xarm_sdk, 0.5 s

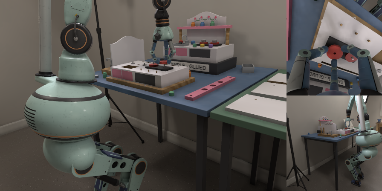R 277 -186 878, 2 0 -100, 6 100 0, 40, tips 0 -27 146, 25 15 146, -25 14 146. Base. Camera -485 -850 1060, 64 69 -32, 72 -70 -7
arm.set_servo_cartesian([276.5, -186.2, 878.3, 179.7, 1.2, 176.5])
arm.set_gripper_position(240)
arm.move_thumb(0.0, -26.6, 146.0)
arm.move_index(25.1, 14.7, 146.2)
arm.move_middle(-24.6, 14.2, 146.3)
base.move(0.0, 0.0, 0.0)

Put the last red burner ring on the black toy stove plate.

arm.set_servo_cartesian([276.6, -186.2, 872.6, 179.7, 1.2, 176.5])
arm.set_gripper_position(153)
arm.move_thumb(0.0, -19.4, 143.8)
arm.move_index(15.8, 9.0, 142.8)
arm.move_middle(-14.0, 8.3, 142.4)
